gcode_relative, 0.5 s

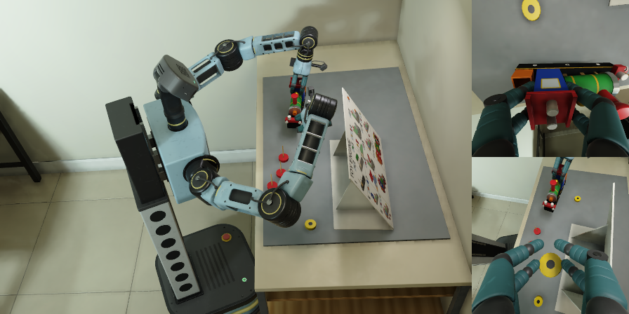R 455 -161 1085, 10 58 -81, 98 -18 0, 14, tips 19 -17 129, 19 13 128, -19 25 131, -19 -24 131. L 565 196 934, -22 3 -97, -51 -86 9, 38, tips 19 27 130, 19 -27 131, -19 -27 131, -19 27 131. Base. Camera -41 -1244 2213, 14 68 -72, 93 -33 -13

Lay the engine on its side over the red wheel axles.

T1 G91 G1 X-1.3 Y-1.5 Z0.3
T2 G91 G1 X-1.3 Y-1.3 Z0.9 A0.0 B0.0 C0.0 S22.8
M100 (base) -28.0 -58.4 13.0
